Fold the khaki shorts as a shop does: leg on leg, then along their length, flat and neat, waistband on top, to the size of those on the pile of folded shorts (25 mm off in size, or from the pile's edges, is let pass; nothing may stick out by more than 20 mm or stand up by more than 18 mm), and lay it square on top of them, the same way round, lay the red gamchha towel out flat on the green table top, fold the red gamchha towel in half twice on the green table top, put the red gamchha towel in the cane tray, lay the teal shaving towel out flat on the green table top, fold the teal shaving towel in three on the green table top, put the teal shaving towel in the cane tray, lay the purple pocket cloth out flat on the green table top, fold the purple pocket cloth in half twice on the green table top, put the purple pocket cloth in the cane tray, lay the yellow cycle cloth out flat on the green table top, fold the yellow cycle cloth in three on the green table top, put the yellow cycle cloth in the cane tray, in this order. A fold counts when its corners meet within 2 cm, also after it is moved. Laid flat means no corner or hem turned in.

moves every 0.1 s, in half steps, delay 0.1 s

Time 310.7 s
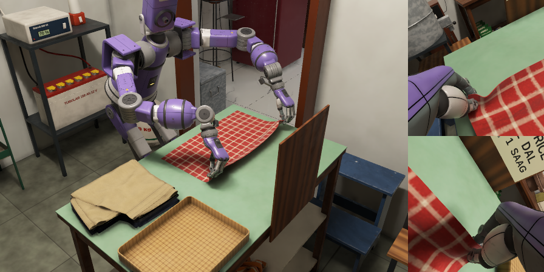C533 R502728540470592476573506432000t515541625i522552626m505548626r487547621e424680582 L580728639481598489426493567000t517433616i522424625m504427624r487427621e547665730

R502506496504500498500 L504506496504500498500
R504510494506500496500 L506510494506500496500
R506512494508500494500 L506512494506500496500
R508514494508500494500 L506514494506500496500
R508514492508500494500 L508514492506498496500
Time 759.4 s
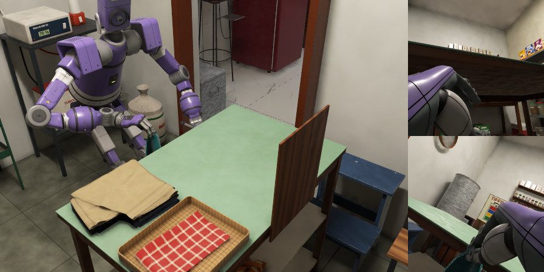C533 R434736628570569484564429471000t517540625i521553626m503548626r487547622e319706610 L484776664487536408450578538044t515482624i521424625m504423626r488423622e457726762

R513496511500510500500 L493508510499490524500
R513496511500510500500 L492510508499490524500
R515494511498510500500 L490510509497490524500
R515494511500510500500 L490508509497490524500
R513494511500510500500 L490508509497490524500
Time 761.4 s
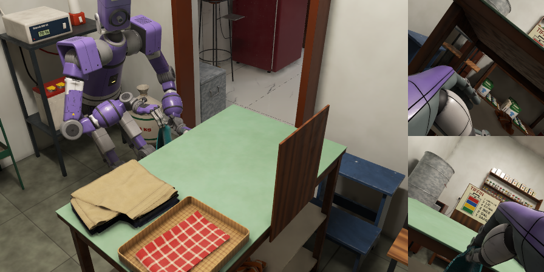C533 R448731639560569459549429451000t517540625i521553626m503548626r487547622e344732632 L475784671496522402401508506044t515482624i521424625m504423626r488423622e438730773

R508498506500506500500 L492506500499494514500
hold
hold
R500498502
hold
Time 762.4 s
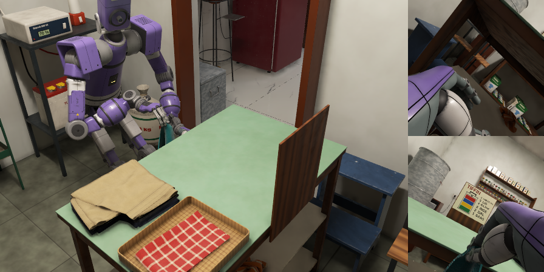C533 R449731640558569458548429449000t517540625i521553626m503548626r487547622e347734634 L473785671497521402400500503044t515482624i521424625m504423626r488423622e436730773

hold
hold
hold
hold
hold
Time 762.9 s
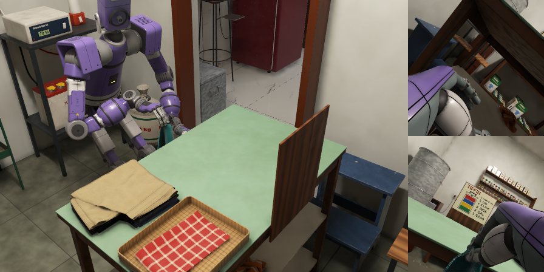C533 R449731640558569458548429449000t517540625i521553626m503548626r487547622e347734634 L473785671497521402400500503044t515482624i521424625m504423626r488423622e436730773

hold
hold
hold
hold
hold
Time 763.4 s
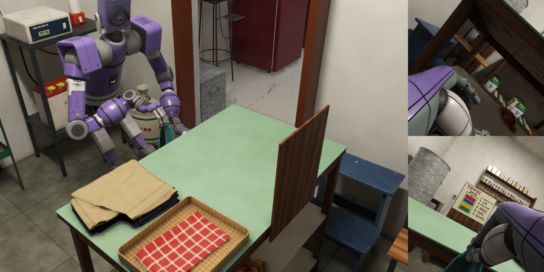C533 R449731640558569458548429449000t517540625i521553626m503548626r487547622e347734634 L473785671497521402400500503044t515482624i521424625m504423626r488423622e436730773

hold
hold
hold
hold
hold
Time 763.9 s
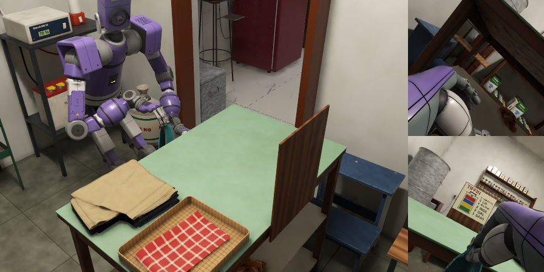C533 R449731640558569458548429449000t517540625i521553626m503548626r487547622e347734634 L473785671497521402400500503044t515482624i521424625m504423626r488423622e436730773

hold
hold
hold
hold
hold
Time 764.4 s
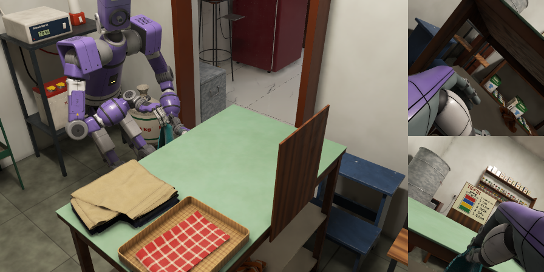C533 R449731640558569458548429449000t517540625i521553626m503548626r487547622e347734634 L473785671497521402400500503044t515482624i521424625m504423626r488423622e436730773

hold
hold
hold
hold
hold
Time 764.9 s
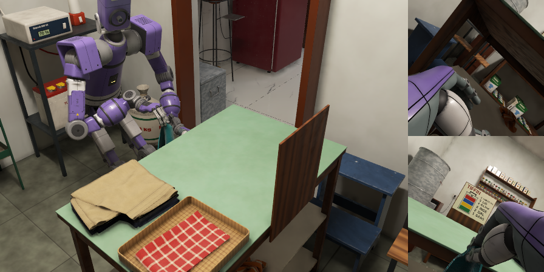C533 R449731640558569458548429449000t517540625i521553626m503548626r487547622e347734634 L473785671497521402400500503044t515482624i521424625m504423626r488423622e436730773

hold
hold
hold
hold
hold
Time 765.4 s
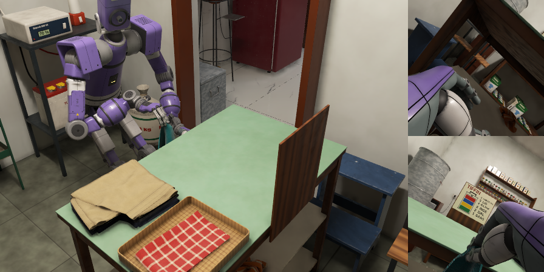C533 R449731640558569458548429449000t517540625i521553626m503548626r487547622e347734634 L473785671497521402400500503044t515482624i521424625m504423626r488423622e436730773

hold
hold
hold
hold
hold
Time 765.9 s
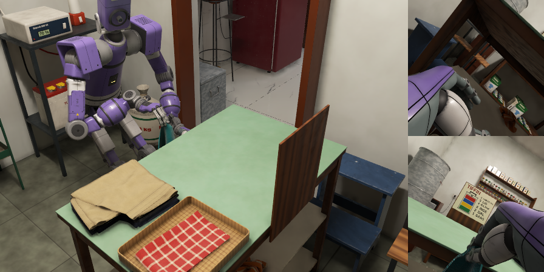C533 R449731640558569458548429449000t517540625i521553626m503548626r487547622e347734634 L473785671497521402400500503044t515482624i521424625m504423626r488423622e436730773

hold
hold
hold
hold
hold
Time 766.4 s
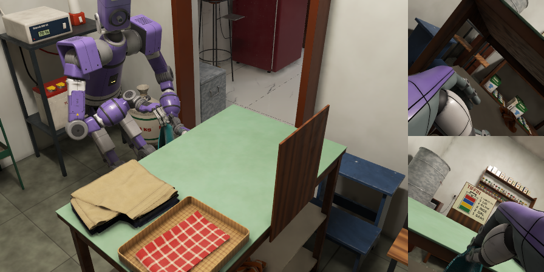C533 R449731640558569458548429449000t517540625i521553626m503548626r487547622e347734634 L473785671497521402400500503044t515482624i521424625m504423626r488423622e436730773

hold
hold
hold
hold
hold
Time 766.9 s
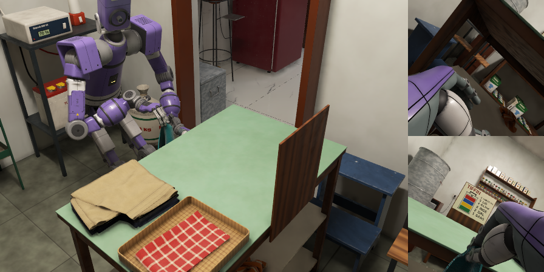C533 R449731640558569458548429449000t517540625i521553626m503548626r487547622e347734634 L473785671497521402400500503044t515482624i521424625m504423626r488423622e436730773

hold
hold
hold
hold
hold
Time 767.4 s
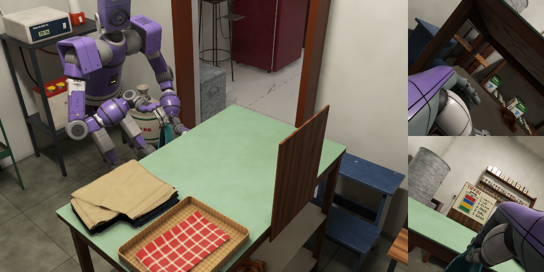C533 R449731640558569458548429449000t517540625i521553626m503548626r487547622e347734634 L473785671497521402400500503044t515482624i521424625m504423626r488423622e436730773

hold
hold
hold
hold
hold
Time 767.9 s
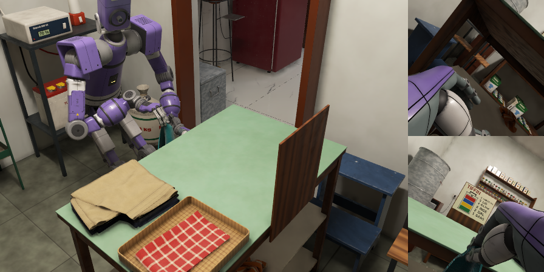C533 R449731640558569458548429449000t517540625i521553626m503548626r487547622e347734634 L473785671497521402400500503044t515482624i521424625m504423626r488423622e436730773

hold
L490498497500496500500
L480498493500494500500
L469496488500490500500
L463492484500486500500
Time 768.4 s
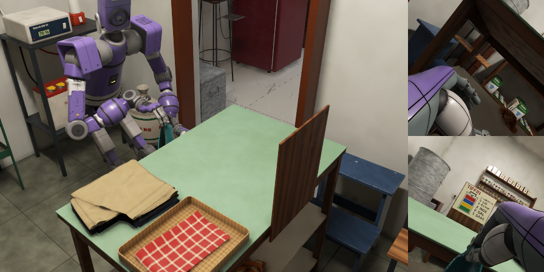C533 R449731640558569458548429449000t517540625i521553626m503548626r487547622e347734634 L471784670500521402400500500044t515482624i521424625m504423626r488423622e431732773

L457492483500486500500
L455492483500486500500
L455494483500484500500
L457494483500486500500
L465494484500488500500
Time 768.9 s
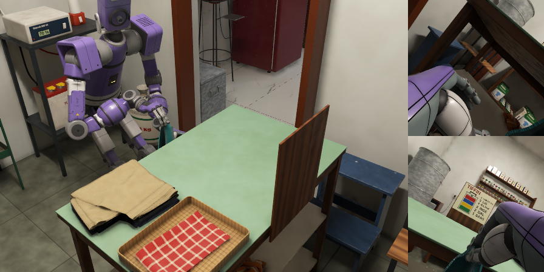C533 R449731640558569458548429449000t517540625i521553626m503548626r487547622e347734634 L460783666513521403401500487044t515482624i521424625m504423626r488423622e416735768

L475496489500492500500
L486498495
hold
hold
hold
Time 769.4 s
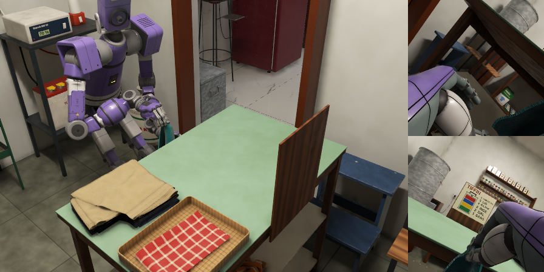C533 R449731640558569458548429449000t517540625i521553626m503548626r487547622e347734634 L456782664518521404402500482044t515482624i521424625m504423626r488423622e412736767

hold
hold
hold
hold
hold
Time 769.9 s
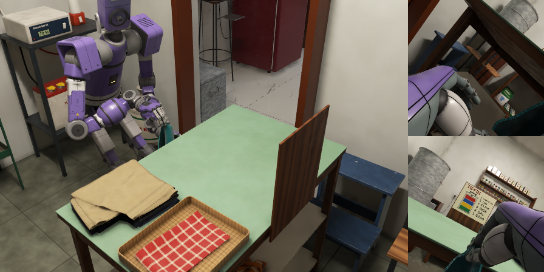C533 R449731640558569458548429449000t517540625i521553626m503548626r487547622e347734634 L456782664517521404402500482044t515482624i521424625m504423626r488423622e412736767

hold
L500498496494504500500i500501500m500501499r500504500
L501498490488510499500t500491499i500505499m500503499
L501496484484516499500t500498500i500502500m500502500r500503500
L501496480482520499500t500495500i500503500m500501500
L501496478482518499500t501484497i500509499m500505499
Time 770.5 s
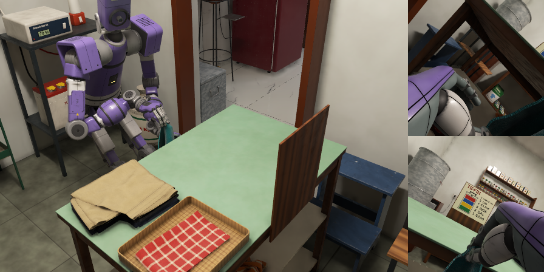C533 R449731640558569457548429449000t517540625i521553626m503548626r487547622e347734634 L455781661508511401400499492037t515478624i521426625m504426625r488427622e420736766

L501498476488512499500t500499500i500501500m500501500
L498498474492508498500t501490498i500506499m500504500
L498498472494506500500t499510502i500496501m500499501
L498498472494506500500
L498498472496506500500
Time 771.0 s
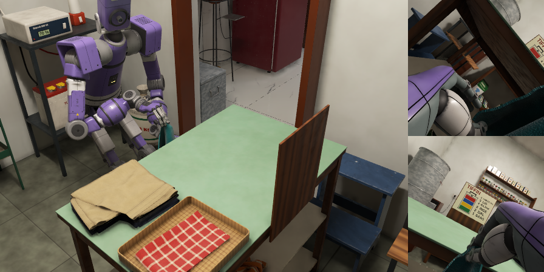C533 R449731640558569457548429449000t517540625i521553626m503548626r487547622e347734634 L455780654500502400400499500031t515475624i521430625m504428625r488427622e425738760

L499498476496504498500
L499500482
L499500490498502500500
L500500496
hold
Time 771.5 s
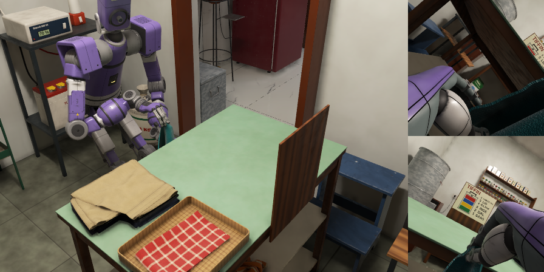C533 R449731640558569458548429449000t517540625i521553626m503548626r487547622e347734634 L455780650497500400400499503036t515479624i521428625m504428625r488427622e427739756

hold
hold
hold
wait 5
Lt500494500i500504500m500504500r500505500
Li500505500m500505500r500506500
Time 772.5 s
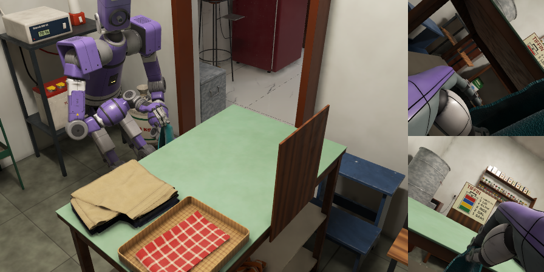C533 R449731640558569458548429449000t517540625i521553626m503548626r487547622e347734634 L455780650497500400400499503035t515478624i521429625m504428625r488428622e427738756

Lt500494500i500505500m500505500r500506500
Lt500495500i500505500m500505500r500506500
Lt500496500i500505500m500505500r500506500
Lt500496500i500505500m500505500r500506500
Lt500496500i500505500m500505500r500506499
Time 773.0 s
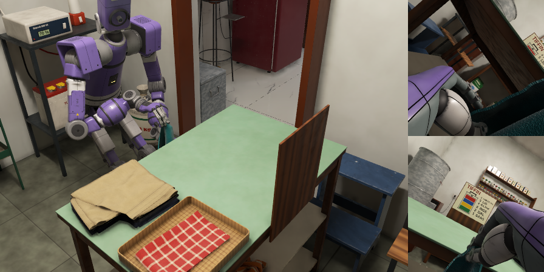C533 R449731640558569458548429449000t517540625i521553626m503548626r487547622e347734634 L455780650497500400400499503018t515470624i521437625m504437625r488438622e427738756

Lt500495500i500505500m500505500r500506499
Lt500495500i500505500m500505500r500506500
Lt500495500i500506500m500505500
Lt500495500i500506500m500505500r500505500
Lt500495500i500506500m500505500r500505500
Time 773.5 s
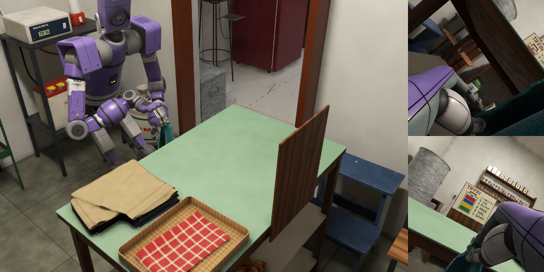C533 R449731640558569458548429449000t517540625i521553626m503548626r487547622e347734634 L455780650497500400400499503004t515463625i521445626m504444626r488446622e427738756

Lt500495500i500506500m500505500r500505500
Lt500493500i500507499m500506500r500505500
Lt500491499i500507498m500506499r500504500
Lt500494499i499505499
Lt502482494i498511496m500506497
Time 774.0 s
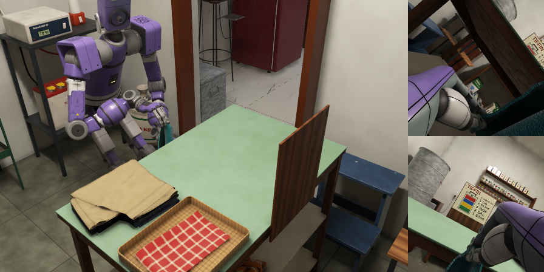C533 R449731640558569458548429449000t517540625i521553626m503548626r487547622e347734634 L455780650497500400400499503000t514463627i522448626m504448627r488453622e427738756

Lt503469486i497518492m501509494
Lt506458478i497524488m501513492
hold
Lm501513493
hold
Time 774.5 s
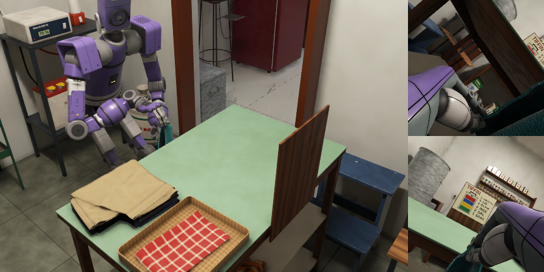C533 R449731640558569458548429449000t517540625i521553626m503548626r487547622e347734634 L455780650497500400400499503000t514462626i522449626m503448626r488453622e427738756

Lt506459479
hold
hold
hold
hold
L500500498
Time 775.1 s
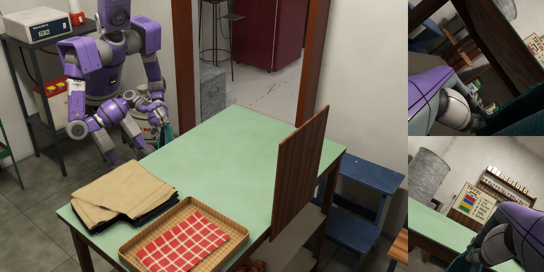C533 R449731640558569458548429449000t517540625i521553626m503548626r487547622e347734634 L455780650497500400400499503000t514462626i522449626m505448626r488453622e427738756

hold
hold
hold
hold
hold
hold
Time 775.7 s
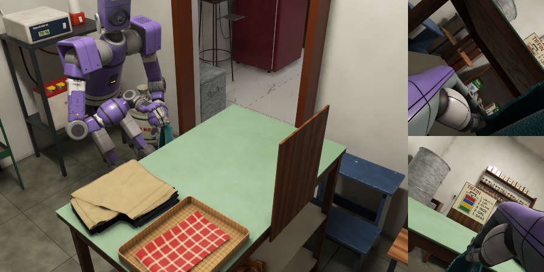C533 R449731640558569458548429449000t517540625i521553626m503548626r487547622e347734634 L455780650497500400400499503000t514462626i522449626m505448626r488453622e427739756

hold
hold
hold
R498498496504498500500 L504494502504502498500
R496494492508496500500 L506488504510504495500
R491490488514494499500 L510480507516506493500
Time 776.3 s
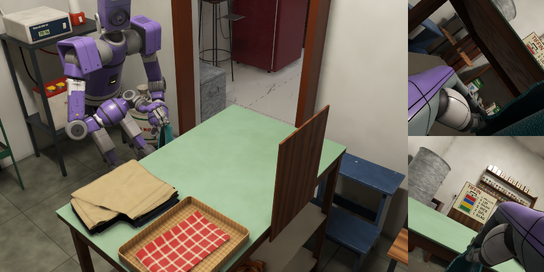C533 R449731639559570460548430447000t517540625i521553626m503548626r487547622e346733632 L455778650496503400400501504000t514462626i522449626m505448626r488453622e427738758

R489488485518492497500 L513474511519508491500
R489488483520490497500 L515468511521510489500
R489490483520490497500 L515468511523512489500e501484542
R489490483520490499500 L515466511523512489500
R489492483518490499500 L515466511521510489500
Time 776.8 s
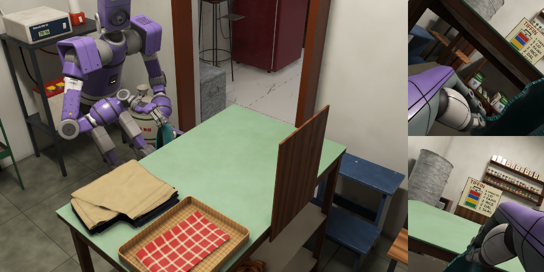C533 R446728636563574478552438441000t517540625i521553626m503548626r487547622e339728625 L459772653488523403401508514000t515462626i522449626m505448626r488453622e426735768

R489492481518492499500 L513468509519510491500
R489494485516494497500 L510464499513510491500
R491494485516492497500 L512464505513508489500e348512435
R491494483518492499500 L513466513519508489500e355506419
R489494479520490499500 L513472517525508490500e416500439
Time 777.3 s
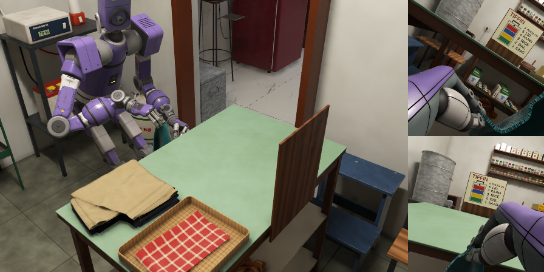C533 R443726632565575494555447436000t517540625i521553626m503548626r487547622e332720617 L462763655483538409404515524000t515462626i522449626m505448626r488453622e399736760

R491496481520490499500 L519464513525510488500e474500467
R493498482520490497500e474446462 L519460509523510489500e503504486
R495498482520490497500e488418437 L518454507521510489500e520506495
R493500482520490499500e499394424 L516456505521510491500e532508500
R493498480520490499500t501524490i499485494m501493496e502392434 L516454503521512489500e542510503
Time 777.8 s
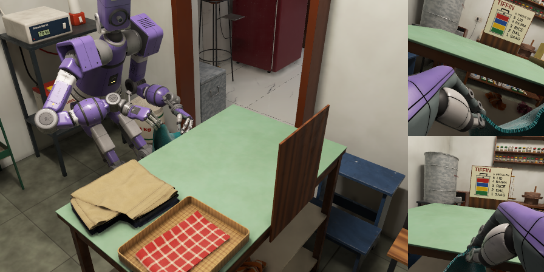C533 R442726628567573513560458432000t517540625i521553626m503548626r487547622e328702603 L466753658481558421408518535000t515462626i522449626m505447626r488453622e399737756

R493498480520490499500t501527489i499483493m501492496e497408454 L514454501521512489500e555510507
R495498480520492499500t502531486i498481492m502491495e496424470 L514452501521510489500e565510508
R497498482520492499500t502531486m502491495e495440480 L514452499521510489500e574506506
R499498484520490499500t502522492i502486495m501493497e491454488 L514452497521512489500e584504505
R499498484520490499500t500520492i500487495m499493496e490464495 L514450497523512489500e596500502
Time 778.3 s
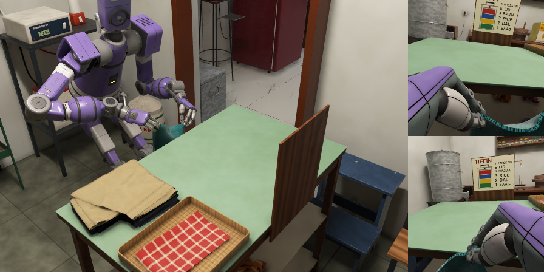C533 R440725624566568531565469431000t517540625i521553626m505549626r487547622e326684596 L470742659481574436414519548000t515461626i522449626m505447626r488453622e415739757

R499498486520490499500e490472497 L514450497523510489500e598496494
R501498486520490497500e492480498 L512452495521510491500
R503498488520490497500e494486498 L510454493521510491500
R503496486520490499500e496488498 L510452493521512489500
R503494488520490499500e498490498 L512452493521512489500
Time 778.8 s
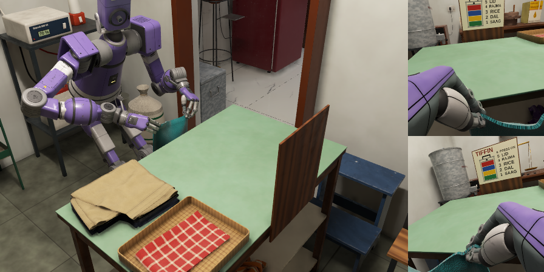C533 R441724622564560549571480432000t517541625i522553626m503549626r487547622e325679595 L473730658484587453421516558000t515461626i522449626m505447626r488453622e437737751

R503494490520490499500e502492498 L510458493521510491500
R506496492516492497500e504496498 L508466494518508493500
R504496494510496499500 L504478494512506495500
R502498498504498500500 L502488498
hold
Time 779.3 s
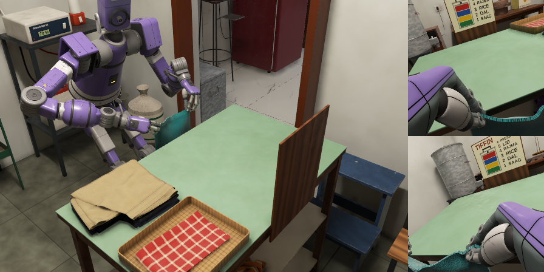C533 R442723620561552559574487434000t517541625i522553626m503548626r487547622e325677595 L474723657487593466425513565000t515461626i522449626m505447626r488453622e450734742

L500500500
hold
hold
hold
hold
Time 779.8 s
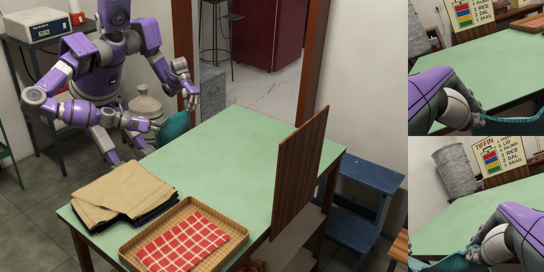C533 R442723620561552559574487435000t517541625i522553626m503548626r487547622e325677595 L474723657486593466425513565000t515461626i522449626m505447626r488453622e450734742

hold
hold
hold
hold
hold
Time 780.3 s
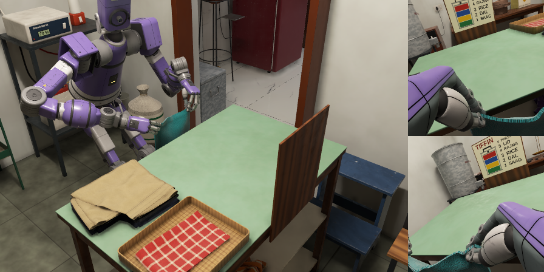C533 R442723620561552559574487435000t517541625i522553626m503548626r487547622e325677595 L474723657486593466425513565000t515461626i522449626m505447626r488453622e450734742

hold
hold
hold
hold
hold
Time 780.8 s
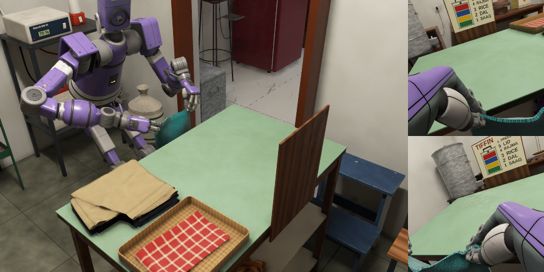C533 R442723620561552559574487435000t517541625i522553626m503548626r487547622e325677595 L474723657486593466425513565000t515461626i522449626m505447626r488453622e450734742

hold
hold
hold
hold
hold
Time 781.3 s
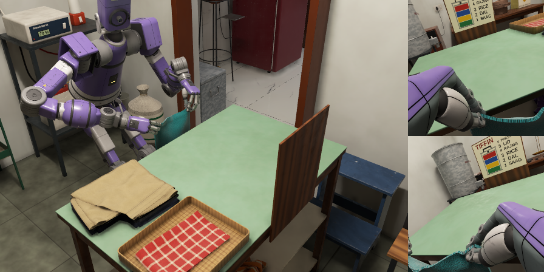C533 R442723620561552559574487435000t517541625i522553626m503548626r487547622e325677595 L474723657486593466425513565000t515461626i522449626m505447626r488453622e450734742

hold
hold
hold
hold
hold
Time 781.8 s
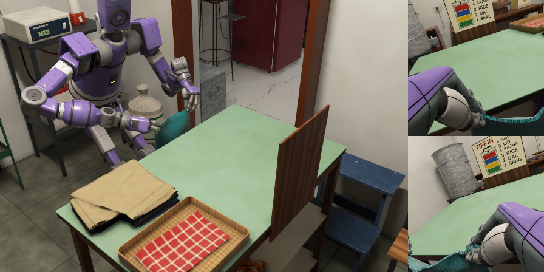C533 R442723620561552559574487435000t517541625i522553626m503548626r487547622e325677595 L474723657486593466425513565000t515461626i522449626m505447626r488453622e450734742

hold
hold
hold
hold
hold
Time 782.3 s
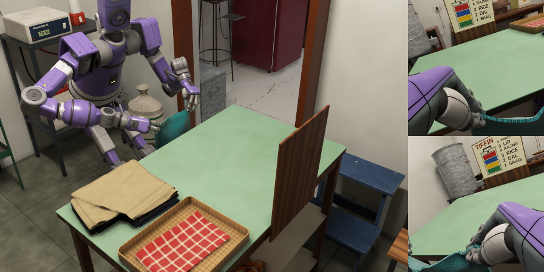C533 R442723620561552559574487435000t517541625i522553626m503548626r487547622e325677595 L474723657486593466425513565000t515461626i522449626m505447626r488453622e450734742

hold
hold
hold
hold
hold
